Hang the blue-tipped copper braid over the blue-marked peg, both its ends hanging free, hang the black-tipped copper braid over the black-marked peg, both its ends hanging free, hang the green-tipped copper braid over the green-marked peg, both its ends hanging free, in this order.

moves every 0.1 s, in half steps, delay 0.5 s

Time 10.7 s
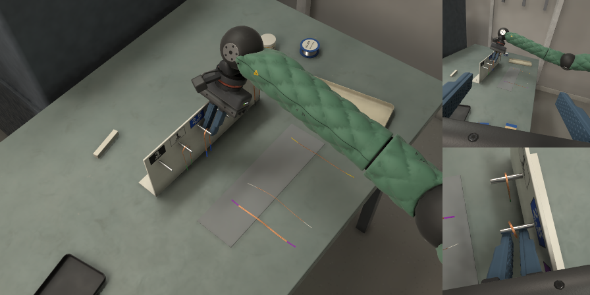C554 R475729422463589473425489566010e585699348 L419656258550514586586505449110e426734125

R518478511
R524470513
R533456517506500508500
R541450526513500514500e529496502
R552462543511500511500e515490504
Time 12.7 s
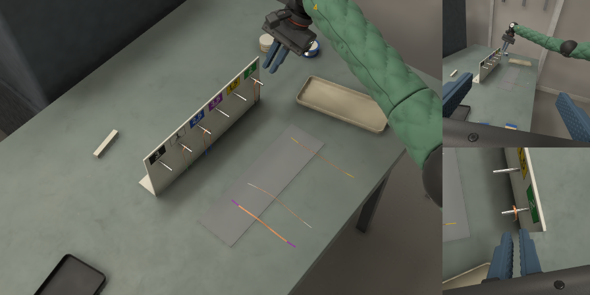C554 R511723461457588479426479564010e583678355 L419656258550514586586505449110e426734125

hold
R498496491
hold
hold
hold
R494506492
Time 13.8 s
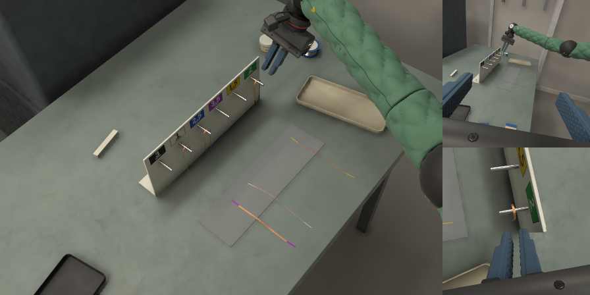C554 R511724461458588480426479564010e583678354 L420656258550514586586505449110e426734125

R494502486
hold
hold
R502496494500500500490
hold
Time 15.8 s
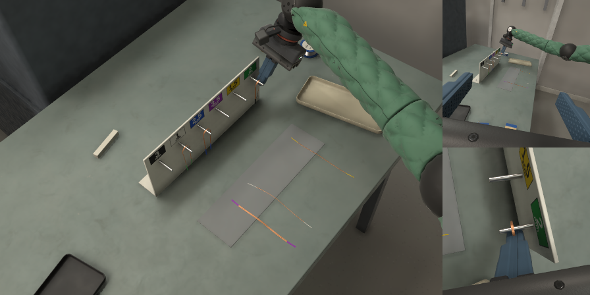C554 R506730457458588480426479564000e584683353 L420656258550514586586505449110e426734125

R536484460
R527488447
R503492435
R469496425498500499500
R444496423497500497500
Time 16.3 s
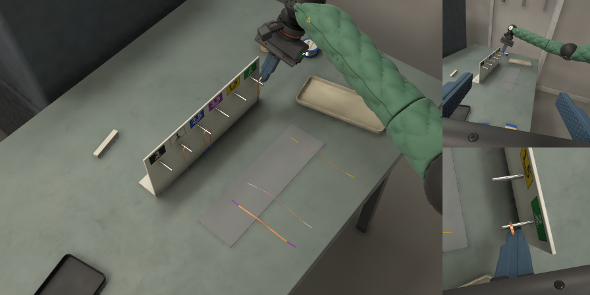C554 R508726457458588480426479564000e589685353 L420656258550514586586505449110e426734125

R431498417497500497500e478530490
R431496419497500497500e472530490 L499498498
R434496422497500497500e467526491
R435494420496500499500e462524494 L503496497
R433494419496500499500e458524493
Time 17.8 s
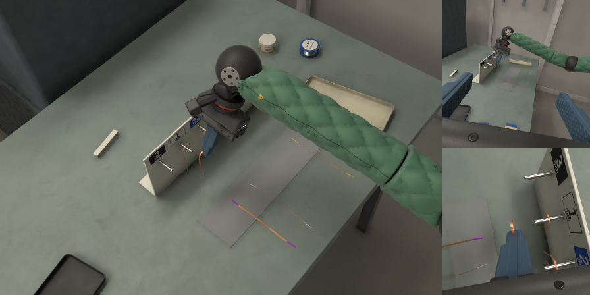C554 R473725402464590475425489566000e595703345 L419656258550514586586505449110e426734125

hold
hold
hold
hold
R501496498
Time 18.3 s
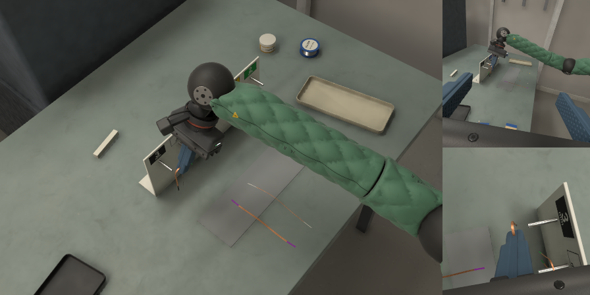C554 R462725393465590475425489566000e587706344 L419656258550514586586505449110e426734125

hold
hold
hold
hold
hold
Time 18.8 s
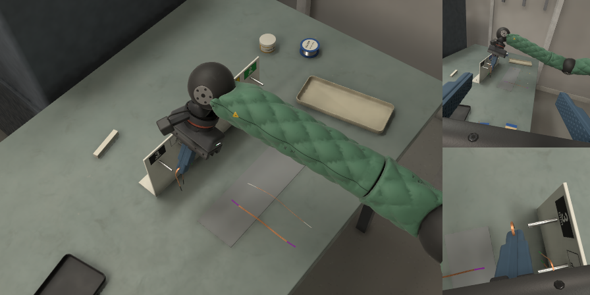C554 R462724393465590475425489566000e587706344 L419656258550514586586505449110e426734125

R487496509
R475496522
R473498524
R480502519
R488508513500500500500
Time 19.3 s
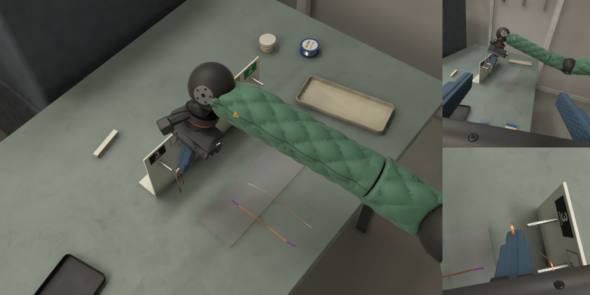C554 R462724393465590475425489566000e587706344 L419656258550514586586505449110e426734125

R496516507
R496518499
R496514493500500500510
R496506493
hold
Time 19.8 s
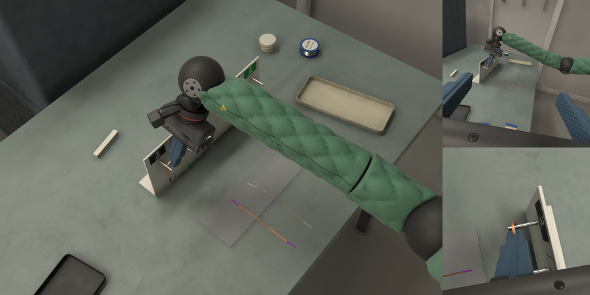C554 R456725399465590474425490566000e579704344 L419657259550514586586505449110e426734125

hold
hold
hold
R508492502
R512488508
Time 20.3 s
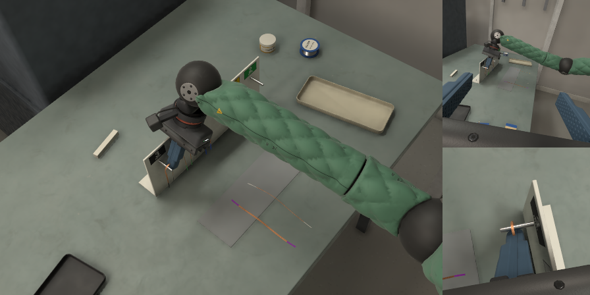C554 R455730399465590474425490566004e578705344 L419656258550514586586505449110e426734125

R518478511
R522468512501500502500
R532456519508500508500
R541452526515500512500e534498505
R551466543519502505500e529490508
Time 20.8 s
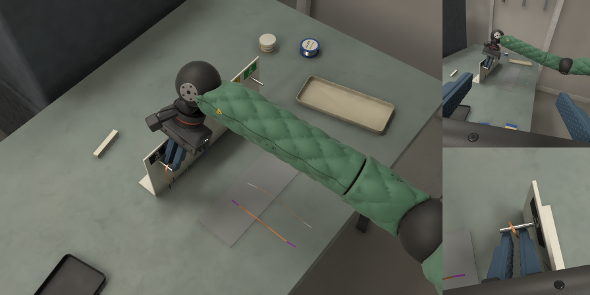C554 R456729399465590474425490566010e578705344 L419656258550514586586505449110e426734125

R553488556521504493500e511480511
R535508547513504491500
R512524526505502495500
R498518506
hold
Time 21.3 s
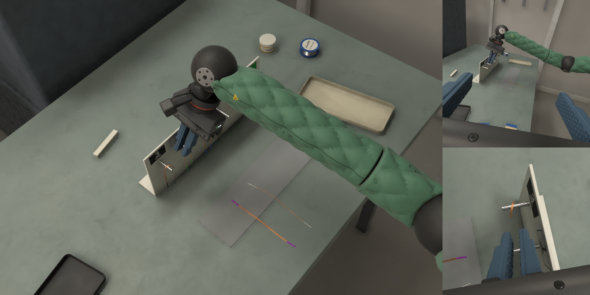C554 R463721404460589479426482565010e586702346 L419656258550514586586505449110e426734125

hold
R503494497
hold
hold
R492508498
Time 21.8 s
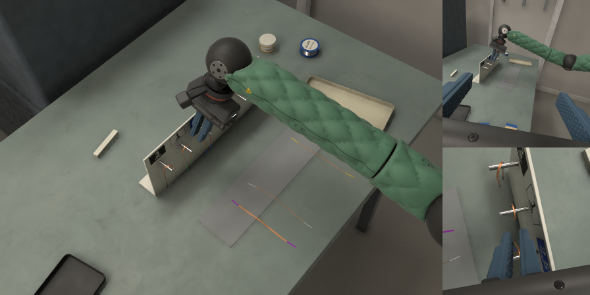C554 R469724414464592488426479565010e590700347 L419657259550514586586505449110e426734125

R486518496
R484520489
R488514484
R488510482
R492506483
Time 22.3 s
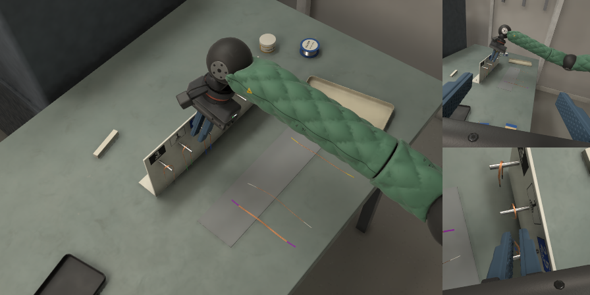C554 R470724414464592488427479565010e590700347 L420656258550514586586505449110e426734125

R495504488
hold
hold
R501494498500500500490
hold
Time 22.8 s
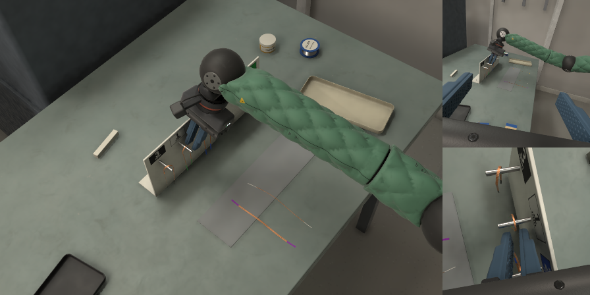C554 R466729412464592488427479565010e588702346 L419656258550514586586505449110e426734125

R501496496
hold
hold
hold
R504490499
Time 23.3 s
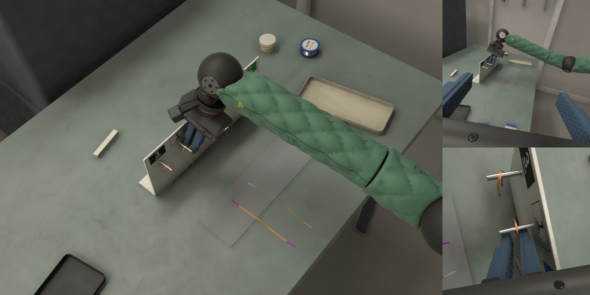C554 R465730411464592488426479565000e587703346 L419656258550514586586505449110e426734125

R506484500
R511478499
R515476492
R527476476
R538480467e530510496
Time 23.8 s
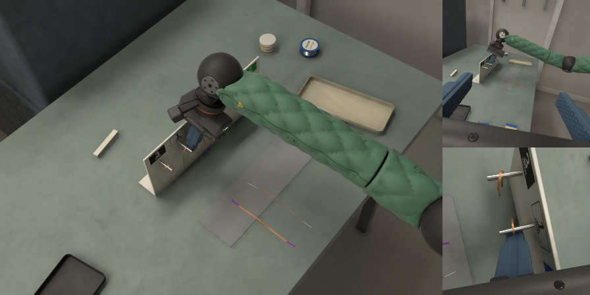C554 R465730411464592488426479565000e588703346 L419656258550514586586505449110e426734125

R551488479
R560494502
R563496534498500499500
R563496559497500497500
R562496569495500495500
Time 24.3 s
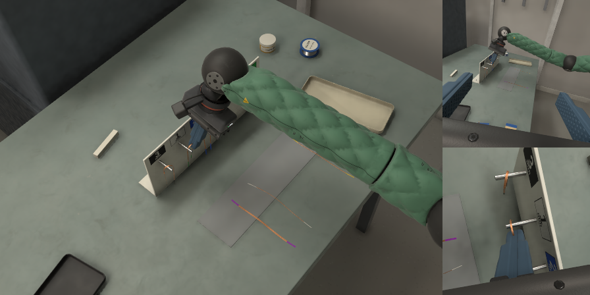C554 R469726409464592489427479565000e592702346 L419656258550514586586505449110e426734125

R562496571495500495500
R562496569497500495500e477482508
R563496567497500495500e473484507
R564494569497500495500
R562496569497500495500
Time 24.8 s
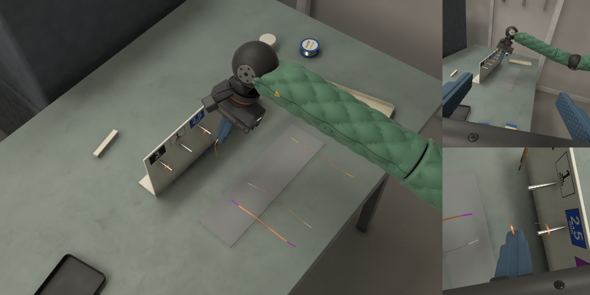C554 R484725414464593488426480565000e604700347 L420656258550514586586505449110e426734125

R562494569497500495500
R560496568
R542494559501500498500
R525496546
R510494524
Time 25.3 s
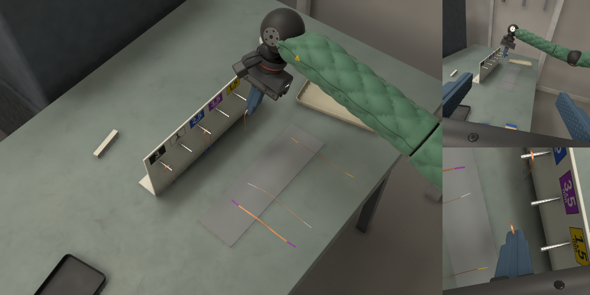C554 R500725433468593483426486565000e603693350 L420656258550514586586505449110e426734125

hold
R501496496
hold
hold
hold
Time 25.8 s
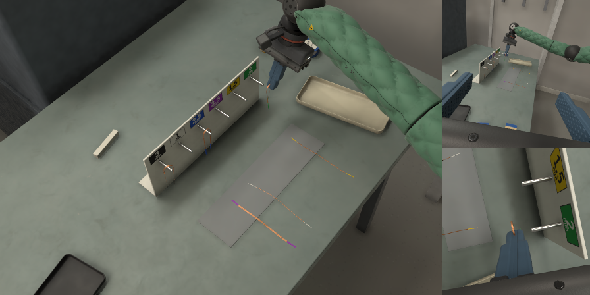C554 R513725450471594481425489565000e596685353 L419656258550514586586505449110e426734125

R499496496
R499496496
hold
hold
hold
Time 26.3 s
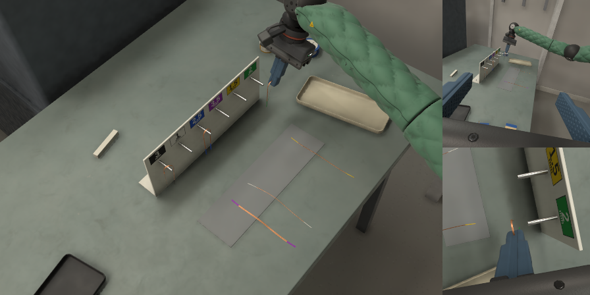C554 R513725452471594482425489565000e595684353 L420656258550514586586505449110e426734125

R487496509
R474496520
R471498521
R481500518 L499498496
R491508510
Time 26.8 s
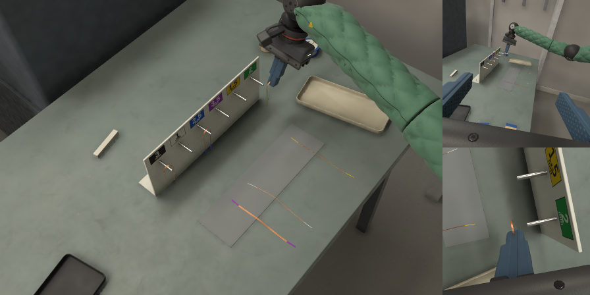C554 R513725452471594482425489565000e595684353 L419656258550514586586505449110e426734125

R495514503 L504496495
R497516495
R496514491500500500510
hold
hold
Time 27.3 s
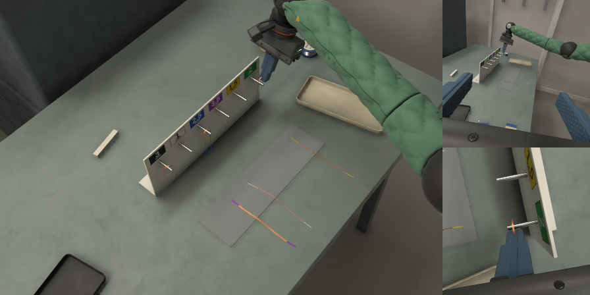C554 R507726457471594482425490565000e582679354 L419657258550514586586505449110e426734125

R502496494
R502496494
hold
hold
hold
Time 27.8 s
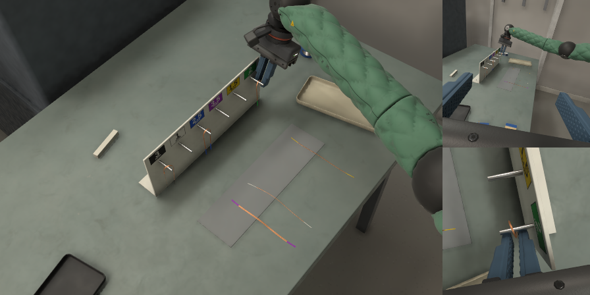C554 R506730457471594481425490565010e580680354 L419656258550514586586505449110e426734125

hold
R504494495
hold
hold
hold
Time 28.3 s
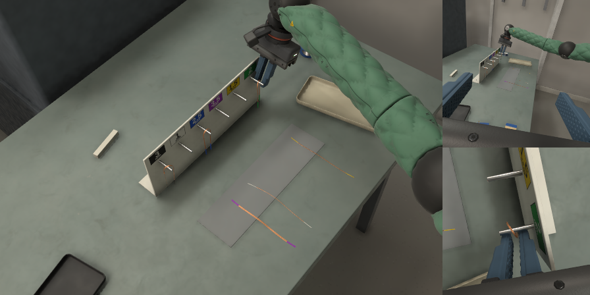C554 R506730457471594481425490565010e580680354 L420656258550514586586505449110e426734125

R509492498
R514486504
R519478507
R525468509502500501500
R540450507508500508500
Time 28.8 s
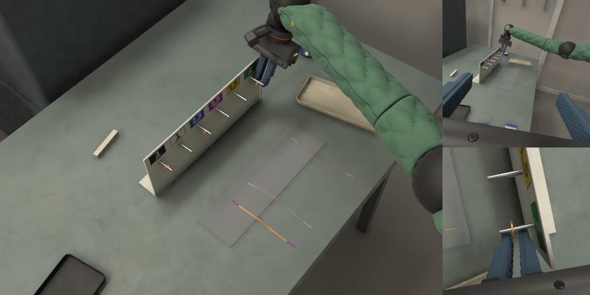C554 R506730457471594481425490565010e580680354 L420656258550514586586505449110e426734125

R554436500514500516517e570520501
R567432489511502513500
R568436477505502505527 L503496497
R570438471
R566442470 L497498497
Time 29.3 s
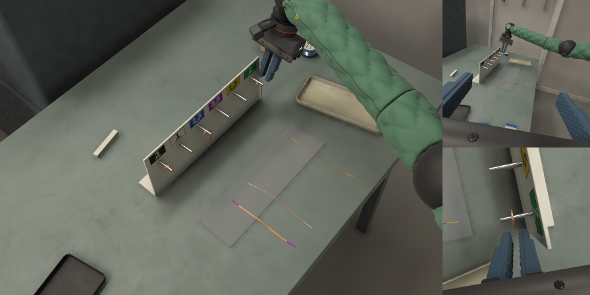C554 R510726460471594482425489565010e581677354 L419657258550514586586505449110e426734125

R541464480498498501500
R515486490 L499498496
hold
R501498496
hold
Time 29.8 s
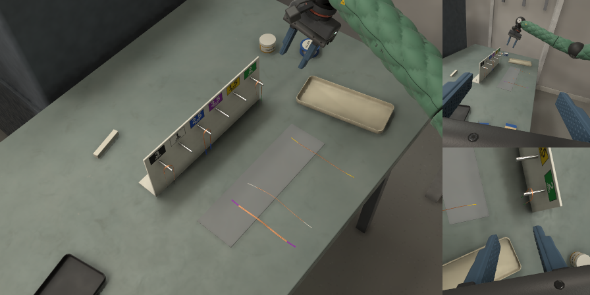C554 R526710457464593489427479565045e608680354 L420656258550514586586505449110e427734125

R503494497
L501496496
hold
hold
hold
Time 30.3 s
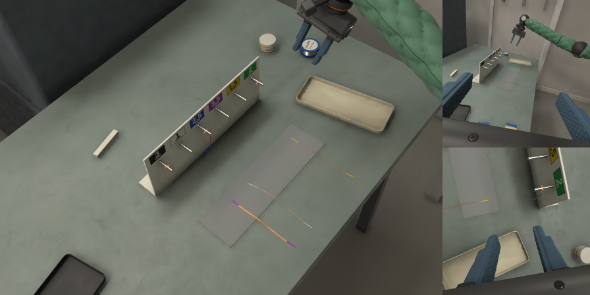C554 R531706455464592488426479564045e613679353 L419657258550514586586505449110e426734125

hold
hold
hold
hold
hold
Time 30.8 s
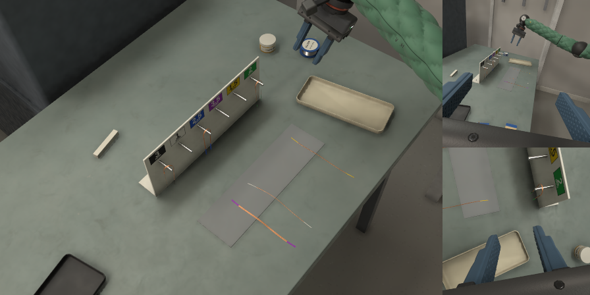C554 R531706455464592488426479564045e613679353 L419656258550514586586505449110e426734125

hold
hold
hold
hold
hold
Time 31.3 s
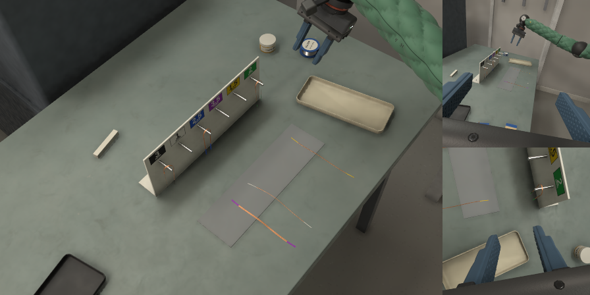C554 R531706455464592488426479564045e613679353 L419656258550514586586505449110e426734125

hold
hold
hold
hold
hold
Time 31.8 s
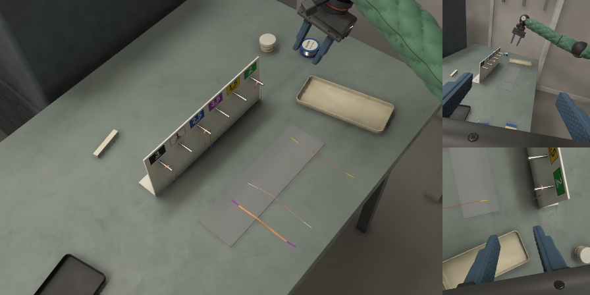C554 R531706455464592488426479564045e613679353 L419656258550514586586505449110e426734125

done
